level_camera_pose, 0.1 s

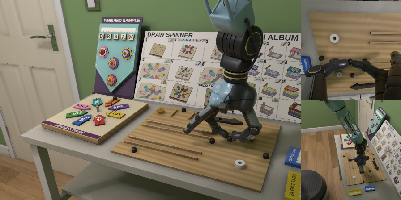R 186 443 705, -5 100 4, -84 -6 54, 8, tips 0 -18 158, 30 116 164, 0 13 160, -30 117 164. Camera 495, -3 40 92, 100 8 0
R547611426495600504416494554008t500500500i500500500m500500500r500500500

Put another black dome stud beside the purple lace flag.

R538605435495600504416493554000t500503499i500497502m500497498r500497502
